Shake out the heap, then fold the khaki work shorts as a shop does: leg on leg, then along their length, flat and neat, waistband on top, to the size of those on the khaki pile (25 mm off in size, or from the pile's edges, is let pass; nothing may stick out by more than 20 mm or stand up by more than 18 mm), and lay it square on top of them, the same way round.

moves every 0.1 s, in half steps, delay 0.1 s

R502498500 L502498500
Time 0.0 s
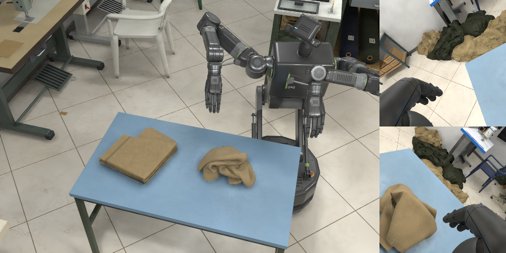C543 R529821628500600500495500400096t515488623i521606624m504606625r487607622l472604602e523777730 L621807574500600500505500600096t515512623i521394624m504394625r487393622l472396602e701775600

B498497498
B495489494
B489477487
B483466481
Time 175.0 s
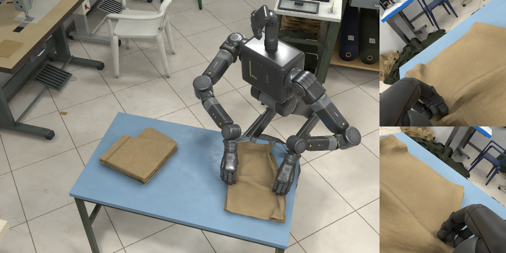C543 R548884566511599495480497402028t516530622i521571624m504576624r488574621l472575609e514828665 L596884552487599501537504593026t516469622i520431624m504424624r488426622l473425609e683856602

Rt499489502i500504501m500501501r500504500l500504500 Lt499512502i501494501m500499501r500497500l500496500
Rt499488502i500505501 Lt499513502i500493501m500498501r500496500l500495500
Rt499488502i500505501 Lt499512501r500496500
Rt499491501i500504500m500501501l500501500 Lt500509501m500498501
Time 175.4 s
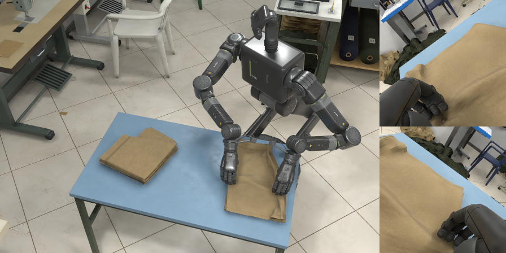C543 R548884567511599494480497402039t515521624i521575625m504576625r488576621l472578609e514828665 L596884552487599501537504593039t515479624i521425625m504424625r488424622l473422609e683856602

Rt500492501i500503500 Lt500507500i500499500
Rt500494500
Rt500499500i500498500m500498500r500498500l500498500 Lt500500501i500502500m500501500r500502500l500502500
Rt500509499i500496500r500495500l500495500 Lt500491499i500505499r500507500l500506500
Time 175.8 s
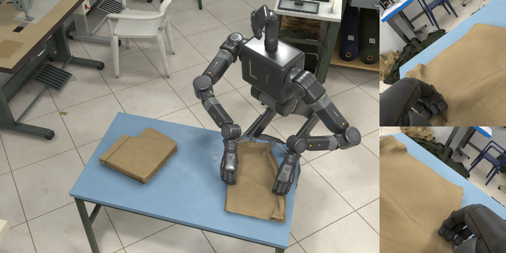C543 R548884567511599495480497402046t515516625i521578625m504577625r488577621l473579609e514828665 L596884552487599501537504593046t515485624i521424626m504424625r488423622l473421609e683856602

Rt501520497i500491499m500495499 Lt501481497i500509498m500504499
Rt502529493i500487497m500493498 Lt502472493i500513497m500507499
Rt502527492i500486497m500491498r500497500l500496500 Lt502475493i500512498m500507499r500504499l500503500
Rt501514496i500491498m500493499r500495500l500495500 Lt501486496m500507499r500505500l500504500
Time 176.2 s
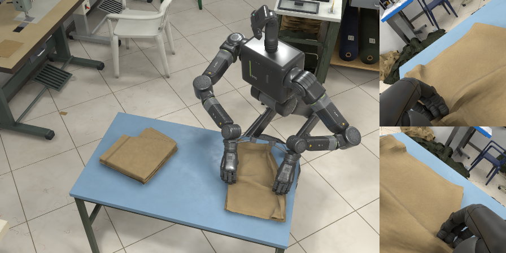C543 R548884567511599495480497402019t516536621i521568624m504571624r488572621l472574609e514828665 L596884552487599501537504593018t516464621i521435623m504428624r488429622l472427609e683856602

Rt500501500i500496500r500494500l500494500 Lt500499501i500503501m500505500r500506500l500506500
Rt500496502i500498500r500495500 Lt499504502i500501500r500505500
Rt499494503i500499501m500499501r500498500l500499500 Lt499506503i500499501m500501501r500502500l500502500
Rt499489503i500502501m500502501r500502500l500502500 Lt499511503i500495501m500499501r500498500l500497500
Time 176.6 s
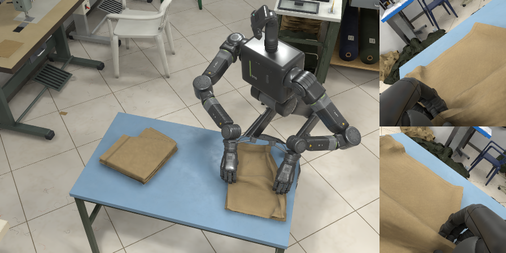C543 R548884566511599494480497402013t516538621i521565624m504567624r488566622l472568609e514828665 L596884552487599501537504593011t517461621i521438624m504432624r488434622l472433609e683856602

Rt499487503i500504501m500503501r500504500l500504500 Lt499514503i500492502m500498501r500496500l500495500
Rt499488502i500505501r500504500l500504500 Lt499513502m500498501
Rt499490502i500505501m500502501 Lt499510502m500498501r500497500
Rt499496501i500501501m500499501r500499500l500499500 Lt499505501i500501500m500500501r500500499l500501500
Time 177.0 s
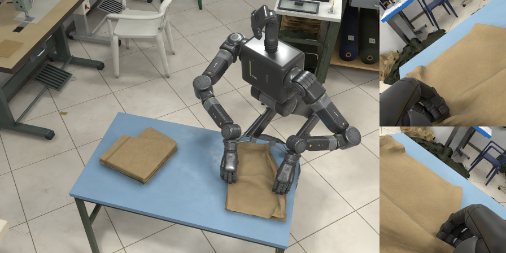C543 R548884567511599494480497402027t515527624i521568625m504569625r488570622l472572609e514828665 L596884552487599501537504593028t516474624i521431626m504432625r488430622l472428609e683856602

Rt500505500i500498500m500499500r500494500l500494500 Lt499501501m500499501r500503500l500502500
Rt501513497i500494499m500497499 Lt500492499i500504499m500501500r500506500l500506500
Rt501517496i500492498m500496499 Lt501487497i500506498m500502499r500506500
Rt501516496i499492498m500496499r500498500l500498500 Lt501482495i500508498m500504499r500505500l500505500
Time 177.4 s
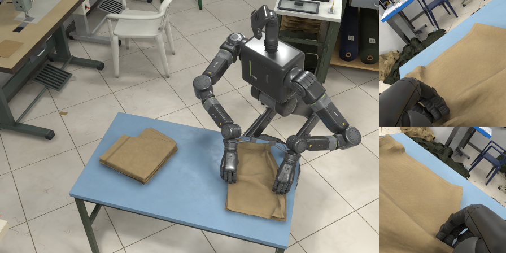C543 R548884567511599495480497402021t516531623i521566625m504568625r488565622l472567609e514828665 L596884553487599501537504593026t515474624i521433625m504432625r488433622l472432610e683856602

Rt501517494i499490497m500495498r500498500l500498500 Lt502478492i500511497m500506498
Rt502517493i499489497m500494498r500498500l500498500 Lt502476490i500512496m500507498
Rt503520491i500486496m500493498r500498500l500498500 Lt503473486i499515494m500509497r500503500l500501500
R499502504t503523489i500484494m500492498r500498500 Lt503474487i499516494m500508498l500502500
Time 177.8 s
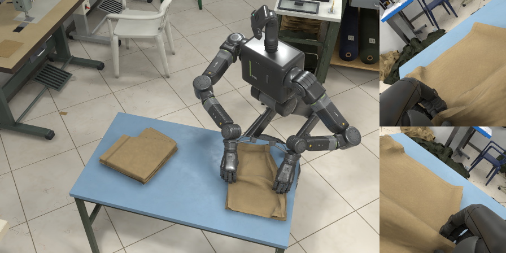C543 R548884566511599494480497402007t516541620i521563624m504564624r488563622l472565609e514828665 L596884552487599501537504593004t517457620i521440623m504437623r488436622l472436609e683856602

Rt504528484i499480492m500490497r500498500l500498500 Lt503473485i499518493m501508498r500504500
Rt504529484i499478492m500490497r500497500l500498500 Lt503473485i500519493m501508498r500505499l501503500
Rt504529482i499478491m501489496l500498500 Lt504472483i499521492m501509497r500506499l501504500
Rt504530482i499477491r500497500l500498500 Lt503471483i499522491m500509497
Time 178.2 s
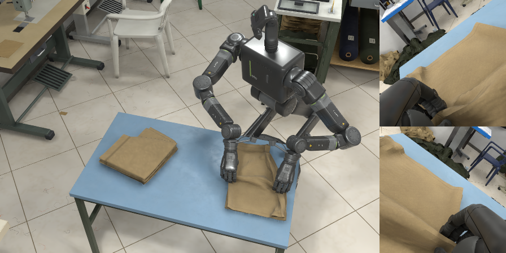C543 R548884566511599494480496402004t516544620i521563625m504563624r488561622l472562609e514828665 L596884552487599501537504593001t517456620i522440624m505440623r487438622l472438610e683856602

Rt504530482i498476491m501489496l500498500 Lt503470482i499523491m500510497r500505499l500503500
Lr501508497
Rm500489496r500498500 Lt503469481i498524490m500510496l500502500
Rt505530482i503475490m500488496r500497500l500498500 Lt505468481m500510496
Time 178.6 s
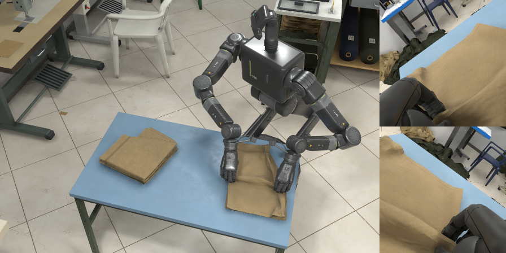C543 R548884566511599494480496402003t516544620i517563625m504562624r487559622l472560609e514828665 L596884552487599501537504593000t516456621i517440625m504441624r488442622l473442610e683856602

Ll500502500
Rt504531481i500474489 Lt503467480i497524489m501511496
Rt502532481i490477491m501487495r500497499l500499500 Ll500502500
Ri492476490m501487494l500499500 Li496525489
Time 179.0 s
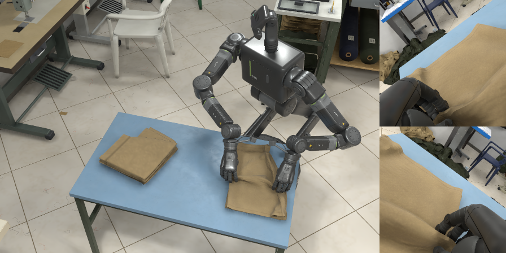C543 R548884567511599494480496402002t516545620i523563625m504561625r487558622l472559609e514828665 L596884552487599501537504593000t518456621i522440625m504442624r488444621l472444610e683856602

Ri501473489
Rt505531481l500499500 Li500526488
Lt503467479i499526488
Rl500499500 Lm500511495
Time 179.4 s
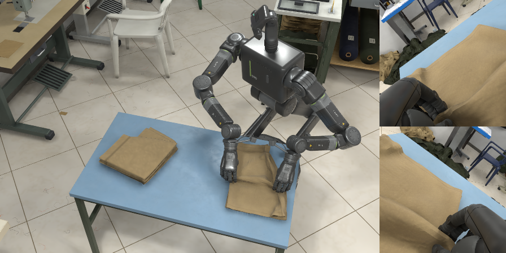C543 R548884567511599494480496402002t522545621i525563626m505561625r487556622l472557609e514828665 L596884552487599501537504593000t519456621i522440626m504443624r488444620l473445610e683856602

Rr500499500
R502498502 L501498504t503466479
R502490502t500532480 L502490502
R502480502 L502480502
R500470502m500487494 L500470502i498527488l500501500
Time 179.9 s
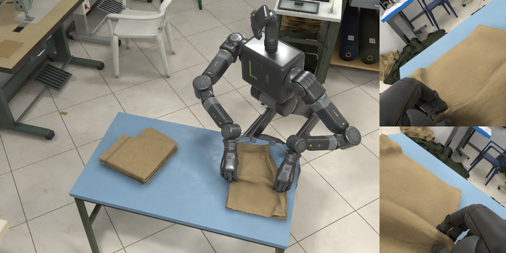C543 R548884567511599494480497402002t522545621i527563626m505561625r487555622l472557609e514828665 L596883553487599501537504593000t519456621i522440626m503443624r488445620l473445610e683855602

R499464504 L500462502
R499460504 L500458502
R500456502 L500456502m501512495
R500454502 L500456502t503465478
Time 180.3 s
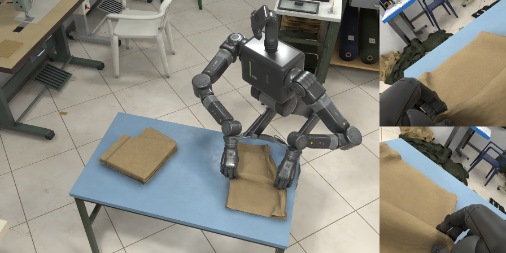C543 R548877567510599495480497402002t522545621i527563626m505561625r487555622l472557609e513825665 L596877552487599501537503593000t518456622i520440626m503443624r488446620l472446610e683853600

R500454502 L502456502
R500456502 L502456502i499528487l500501500
R500458502 L502460502
R500460502e498476498 L500462502
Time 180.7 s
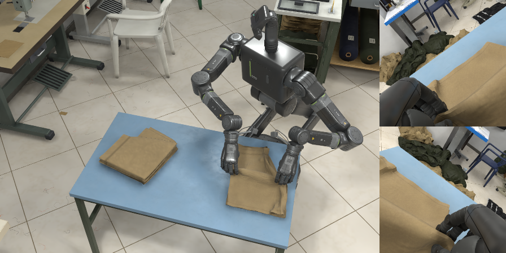C543 R548869567510599495480497402002t522545621i527563626m505560625r487555622l472557609e512821664 L596869552487599501537503593000t518456622i520440626m502443625r488446620l472446610e682850596

R500466502e498478498 L500466502
R499472504e500482498 L500470502e501480486
R499480504 L502478502
R500486502
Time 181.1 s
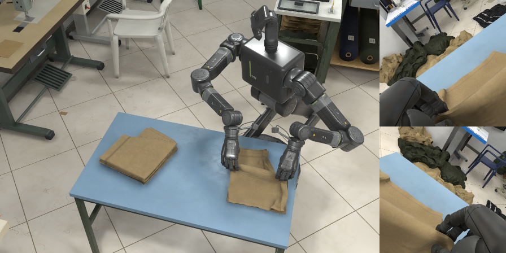C543 R548863566510599495480497402002t522545621i527563626m505560625r487555622l472557609e511816664 L596862552488599501537503593000t518456622i521440626m502443625r488446620l472447609e682847593

hold
hold
hold
hold
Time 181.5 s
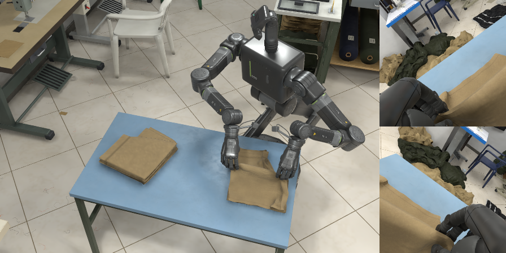C543 R548861566510599495480497402002t522545621i527563626m505560625r487555622l472557609e511816664 L596861552487599501537503593000t518456622i521440626m502443625r488446620l472447609e682846592

R501486504498498498500 L500486502500498500500
R501474504 L500472502
R499462504 L500462502498498500500
R500458502 L499460504
R502456502e500464498 L499456504
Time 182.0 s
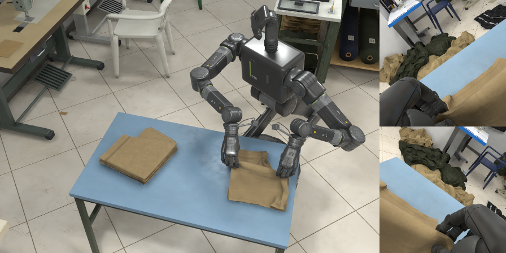C543 R548857567511599494481496402002t522545621i527563626m505560625r487555622l472557609e510814664 L596857552488599501536504593000t518456622i521440626m502443625r488446620l472447609e681843590

R501454504e500452498 L502452502
R501448504e502454498 L502448502
R499446504e504466499 L500446502
R501444504e507470495 L500444502
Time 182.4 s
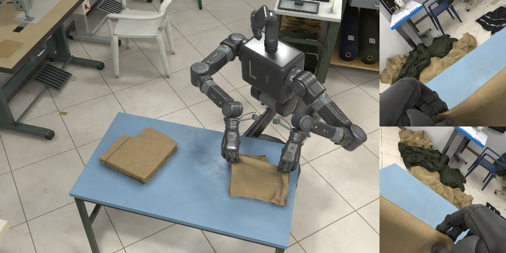C543 R548849567511599494481496402002t522545621i527563626m505560625r487555622l472557609e510806664 L596848552488599501536504593000t518456622i521440626m502443625r488446620l472447609e680838587

R500442502e506460499 L500444502
R500440502e508450501 L500440502
R499440504e507456503 L499440504r500501500
R501440504e510464502 L501440504
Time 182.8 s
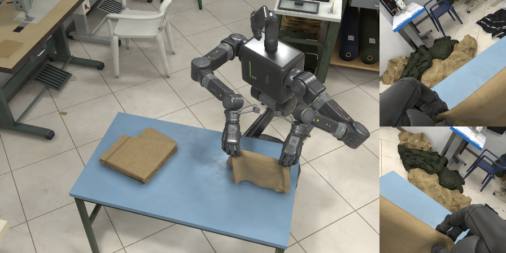C543 R548838567511599494481497402002t522545621i527563626m505560625r487555622l472557609e511798665 L596838552488599501536504593000t518456622i521440626m502443625r488446620l472447609e680829582

R501442504e512462500 L501442504r500501500
R499442504e514454503 L500442502r500502500
R499442504e514460503 L498442502
R495442505e512468502 L493444505
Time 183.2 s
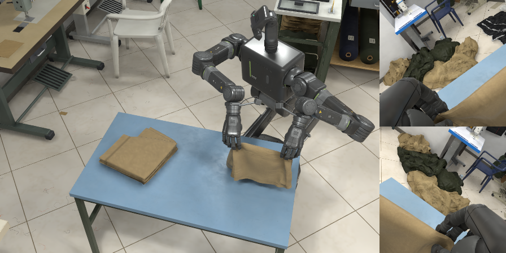C543 R548827567511599494481497402002t522545621i527563626m505560625r487555622l472557609e513790665 L596827552488599501536504593000t518456622i521440626m502443625r488447620l472447609e681816581

R489446506e509468506 L489446506r500502499
R478448508e506462509 L480446506
R472450509e502470513 L474450507502502502500
R470452511498500498500e499478508 L470454511
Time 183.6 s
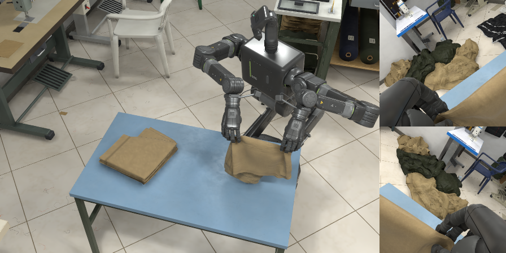C543 R546816567511599494481497402002t522545621i527563626m505560625r487555622l472557609e514783667 L594816553488599501536504593000t518456622i521440626m502443625r488449620l472447609e683795583

R468454510 L468456510
R466460510 L466458510
R466464510 L466462510
R468466510e500482508 L468466510500500502500
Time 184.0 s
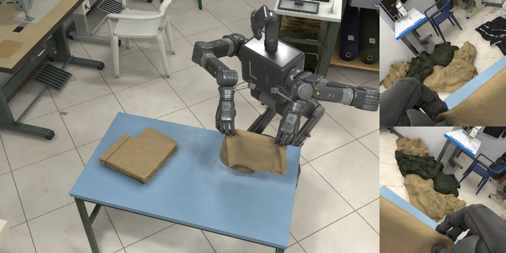C543 R539808569512599494481496402002t522545621i527563626m505560625r487555622l472557609e513779669 L588808554487599502536503593000t518456622i521440626m502444625r488449619l472447609e680778586

R470468509e502480511 L470470509
R474472509498500498500e500480510 L474472507
R476478508e499492504 L478478508
R484484507r500499500 L486482508
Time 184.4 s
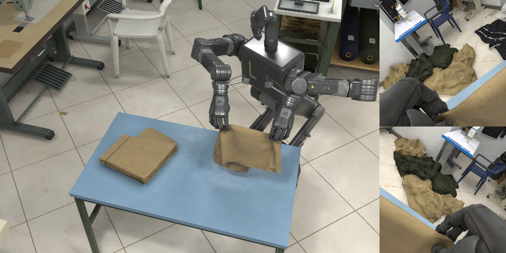C543 R533802570513599494481496402002t522545621i527563626m505560625r487555622l472557609e512776671 L582802555487599502536503593000t518456622i521440626m502444625r488449619l472447609e675769588

R495492505 L495492505
hold
hold
hold
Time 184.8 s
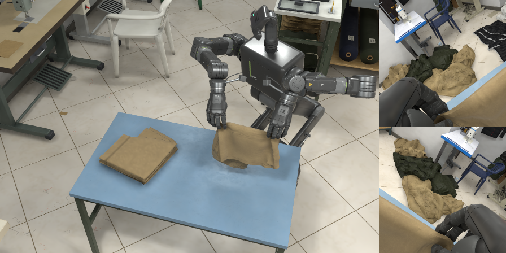C543 R531801570513599493481496402002t522545621i527563626m505560625r487554622l472557609e512775672 L580801556486599502536503593000t518456622i521440626m502444625r488449619l472447609e673766589

hold
hold
Ri492473488
hold
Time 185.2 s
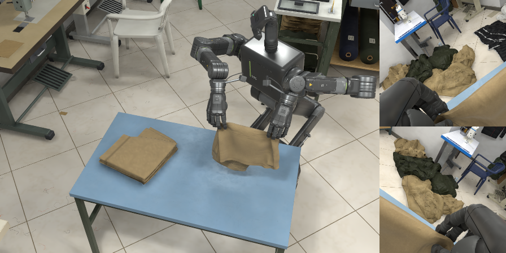C543 R531801570513599493481496402002t522545621i527563626m505560625r487554622l472557609e512775672 L580801556486599502536504593000t518456622i521440626m502444625r488449619l472447609e673767589

Rl500499500
hold
Rt500532480i494472488
hold
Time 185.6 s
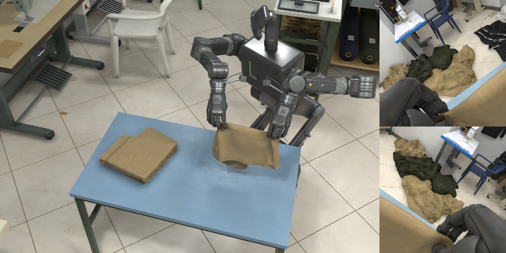C543 R531801570513599493481496402001t521545621i526564626m505559625r487554622l472556609e512775672 L580801556486599502536504593000t518456622i521440626m502444625r488449619l472447609e673767589

hold
Ri498470487
Rm500488495
hold
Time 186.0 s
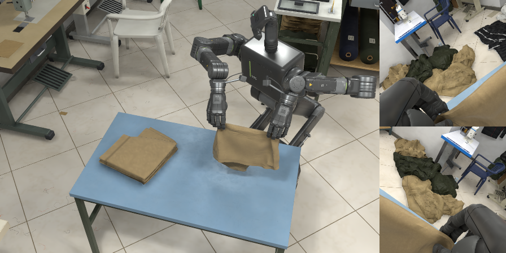C543 R531801570513599493481496402000t520546621i521565626m505559624r487554622l472556609e512775672 L580801556486599502536504593000t518456622i521440626m502444625r488449619l472447609e673767589

hold
hold
Rt502532480
hold
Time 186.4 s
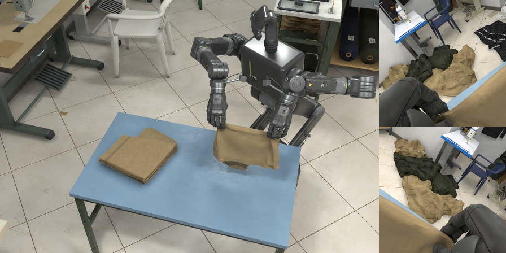C543 R531801570513599493481496402000t520546621i519564626m504558625r487554622l472556609e512775672 L580801556486599502536504593000t518456622i521440626m502444625r488449619l472447609e673767589

hold
Rr500499500
Rl500499500
hold
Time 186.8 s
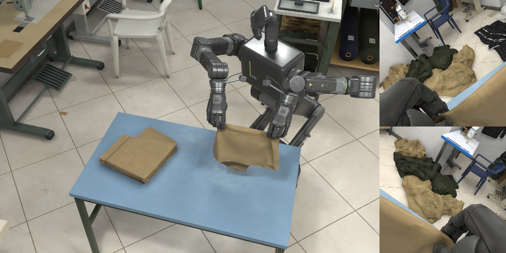C543 R531801570513599493481496402000t520546621i519565626m504558625r487554622l472556609e512775672 L580801556486599502536504593000t518456622i521440626m502444625r488449619l472447609e673767589

hold
hold
hold
hold
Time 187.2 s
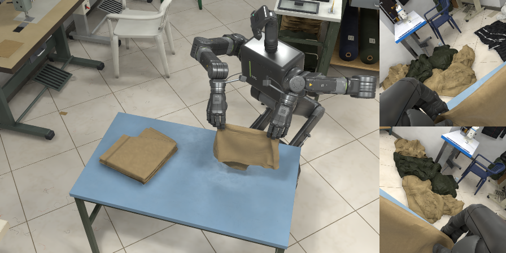C543 R531801570513599493481496402000t520547621i519565626m504558625r487553622l472555609e512775672 L580801556486599502536504593000t518456622i521440626m502444625r488449619l472447609e673767589

B500498502
B501493505
B502486510
B504478516
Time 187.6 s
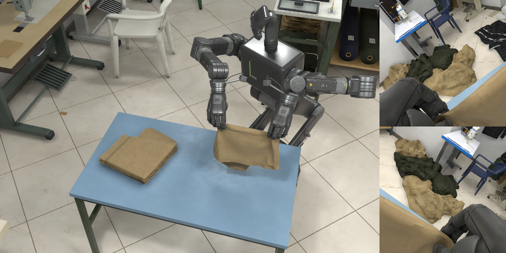C543 R532801570513599494481496402000t520547621i519565626m504558625r487553622l472555609e511775672 L580801556486599502536503593000t518456622i521440626m502444625r488449619l472447609e673766590

B505472521
B506465525
B506460529
B507455533
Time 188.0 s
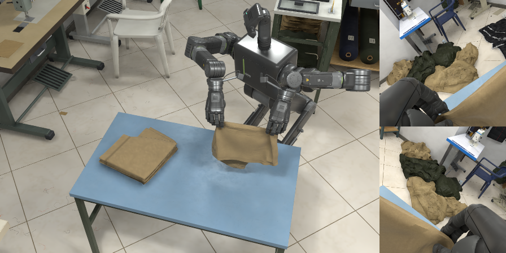C543 R530801574514599494487496401000t520547621i519565626m504558625r487553622l472555609e503775674 L579801562486599501530503595000t518456622i521440626m502443625r488449619l472447609e670766601

B509449537
B511444541
B511441544
B512438546
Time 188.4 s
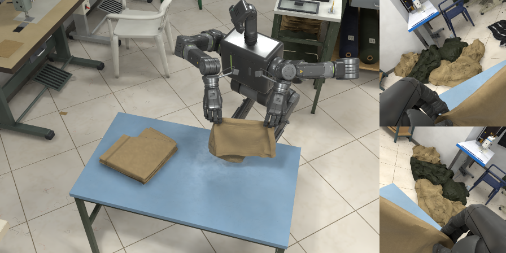C543 R527801579514599496498496400000t520547621i519565626m504558625r487553622l472555609e490775676 L577801574486599499519504598000t518456622i521440626m502443625r488449619l472447609e663766622

B512435548
B513431551
B513430552
B514429553
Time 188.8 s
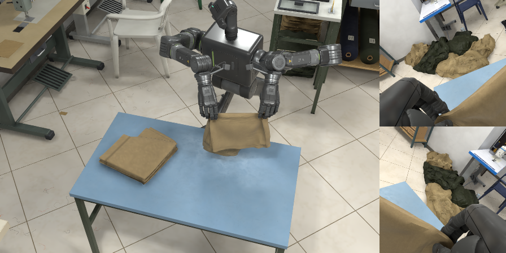C543 R522801586515599498513496401000t520547621i519565626m504558625r487553622l472555609e471775676 L573801587486599497505503600000t518456622i521440626m502443625r488449619l472447609e651766648

B514428553
B514429552
B514429552
Lm502512494 B514430552
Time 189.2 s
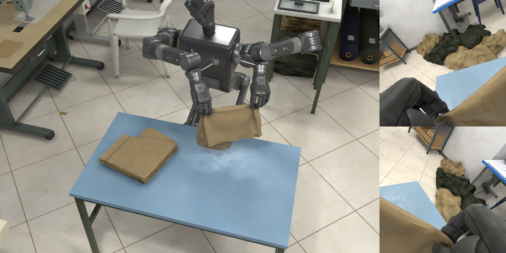C543 R515801593515599500528496404000t521547621i519565626m504558625r487553622l472555609e451775674 L565801602487599495489504599000t518456622i521440626m502443625r488449619l472447609e633766674

B513432551
Ri501469487 B512435548
B511439545
Rm500489495 B510443542
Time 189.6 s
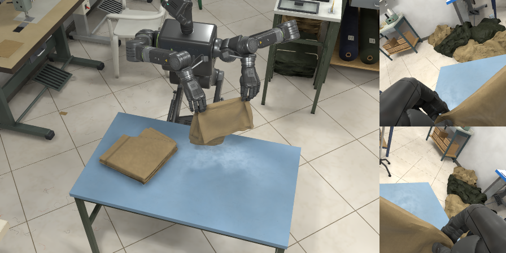C543 R508801598515599503542496410000t521547621i519565626m504557625r487553622l472555609e433775668 L556801615488599493474504597000t518456622i521440626m503443625r488449619l472447609e612767696

B510447539
Rm501489495 B509451536
Rt500532480r500499500 B508457532
B506462528
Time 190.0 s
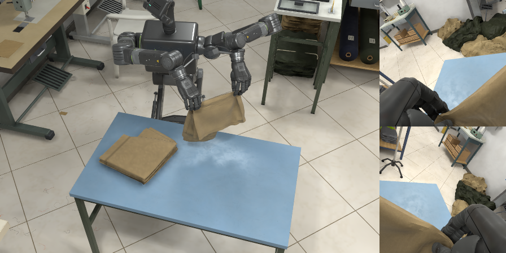C543 R502801601514599504553496415000t522547621i519564627m503556625r487553622l472555609e419775662 L547801623489599492463504593000t518456622i521440626m503443625r488449619l472447609e594767711

B505468523
Rt500532479i501468487l500499500 B504475518
B503481514
Rm500488494 B502488509
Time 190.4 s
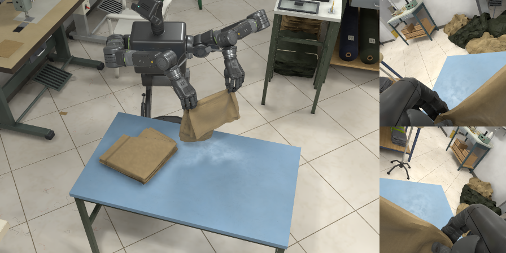C543 R498801603514599505559496419000t522548621i519565627m504557625r487552622l472555609e411775657 L542801628490599491456504590000t518456622i521440626m503443625r488449619l472447609e582767719

hold
Ri500468486r500499500
Rl500499500
hold
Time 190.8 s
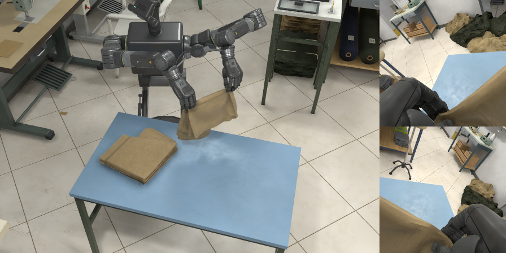C543 R497801603514599506560496420000t522548621i519564627m503556625r487552622l472554609e409775656 L541801629490599491455504589000t518456622i521440626m503443625r488449619l472447609e579767721

hold
Rt498533478
hold
hold
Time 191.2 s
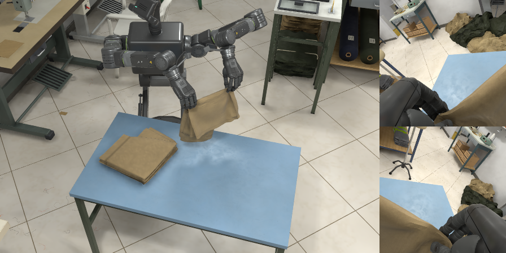C543 R497801603514599505560496420000t524547621i522564627m503555624r487551622l472553609e409775656 L541801629490599491455504589000t518456622i521440626m503443625r488449619l472447609e579766721

hold
hold
hold
hold
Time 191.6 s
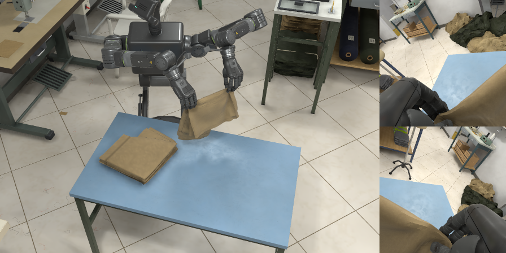C543 R498801603514599506560496420000t524547621i522564627m503555624r487551622l472553609e409775656 L541801629490599491455504589000t518456622i521440626m503443625r488449619l472447609e579767721

hold
hold
hold
hold
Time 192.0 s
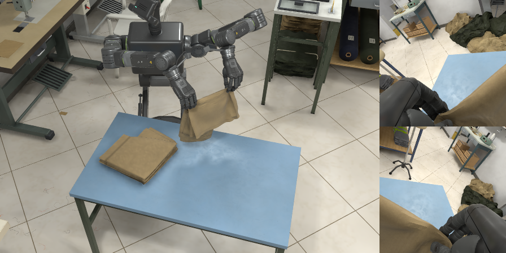C543 R498801603514599506560496420000t524547621i522564627m503555624r487551622l472553609e409775656 L541801629490599491455504589000t518456622i521440626m503443625r488449619l472447609e579767721

hold
hold
hold
hold
